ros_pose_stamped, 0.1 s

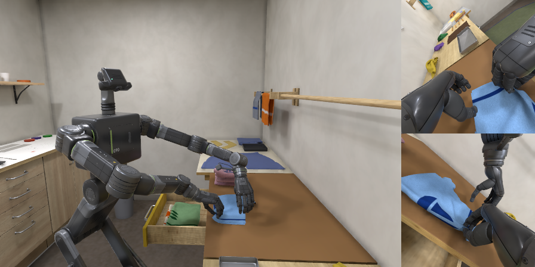R 514 117 824, 27 14 -95, 84 44 31, 0, tips 17 44 121, 21 58 125, 4 58 125, -13 53 122, -28 55 110. L 618 156 861, 1 -2 -100, -51 86 -2, 46, tips 15 -16 124, 21 -78 125, 3 -77 125, -12 -78 122, -27 -80 109. Base. Camera 922 -835 1390, -45 88 -18, 89 45 -1
right_pose: {position: {x: 0.5144, y: 0.1167, z: 0.8240}, orientation: {x: 0.511, y: 0.845, z: 0.132, w: 0.082}}
right_gripper: {position: 0.0000}
right_thumb: {thumb_x: 0.0170, thumb_y: 0.0444, thumb_z: 0.1215}
right_index: {index_x: 0.0215, index_y: 0.0582, index_z: 0.1255}
right_middle: {middle_x: 0.0040, middle_y: 0.0582, middle_z: 0.1248}
right_ring: {ring_x: -0.0126, ring_y: 0.0532, ring_z: 0.1215}
right_little: {little_x: -0.0277, little_y: 0.0552, little_z: 0.1096}
left_pose: {position: {x: 0.6178, y: 0.1557, z: 0.8605}, orientation: {x: -0.265, y: 0.964, z: -0.011, w: 0.003}}
left_gripper: {position: 0.0461}
left_thumb: {thumb_x: 0.0147, thumb_y: -0.0164, thumb_z: 0.1240}
left_index: {index_x: 0.0209, index_y: -0.0775, index_z: 0.1254}
left_middle: {middle_x: 0.0035, middle_y: -0.0774, middle_z: 0.1253}
left_ring: {ring_x: -0.0123, ring_y: -0.0781, ring_z: 0.1218}
left_little: {little_x: -0.0271, little_y: -0.0800, little_z: 0.1091}
base: {forward: 0.0000, left: 0.0000, turn_left: 0.000}

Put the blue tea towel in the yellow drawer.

right_pose: {position: {x: 0.5142, y: 0.1166, z: 0.8241}, orientation: {x: 0.511, y: 0.845, z: 0.132, w: 0.082}}
right_thumb: {thumb_x: 0.0172, thumb_y: 0.0547, thumb_z: 0.1172}
right_index: {index_x: 0.0207, index_y: 0.0480, index_z: 0.1220}
right_middle: {middle_x: 0.0043, middle_y: 0.0537, middle_z: 0.1228}
right_ring: {ring_x: -0.0126, ring_y: 0.0531, ring_z: 0.1216}
right_little: {little_x: -0.0276, little_y: 0.0560, little_z: 0.1096}
left_pose: {position: {x: 0.6179, y: 0.1506, z: 0.8460}, orientation: {x: -0.244, y: 0.970, z: -0.008, w: 0.004}}
left_gripper: {position: 0.0465}
left_thumb: {thumb_x: 0.0147, thumb_y: -0.0161, thumb_z: 0.1240}
left_index: {index_x: 0.0209, index_y: -0.0777, index_z: 0.1254}
left_middle: {middle_x: 0.0035, middle_y: -0.0775, middle_z: 0.1252}
left_ring: {ring_x: -0.0123, ring_y: -0.0786, ring_z: 0.1218}
left_little: {little_x: -0.0272, little_y: -0.0802, little_z: 0.1091}
base: {forward: -0.0001, left: 0.0000, turn_left: 0.000}
